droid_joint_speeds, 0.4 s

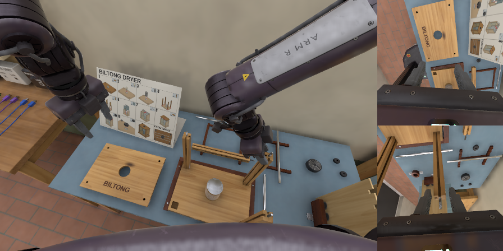R joints 130 14 -140 123 -74 28 -74, 341 -245 280, -20 -54 -82, 94 -35 0, 36. L joints 139 48 -126 120 -77 28 -150, 415 220 373, -1 0 -100, 82 -57 -1, 59. Torso joints 762. Base. Head -4 54. Camera 129 -5 743, 58 -4 -81, -7 -100 0

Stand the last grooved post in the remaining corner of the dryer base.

[0.25, 0.27, -0.07, -0.19, 0.12, 0.05, -0.40, 0.68, -0.01, -0.01, 0.00, -0.01, 0.01, 0.00, 0.01, 0.47, 0.002, 0.000, 0.000, 0.000, 0.00, 0.00]
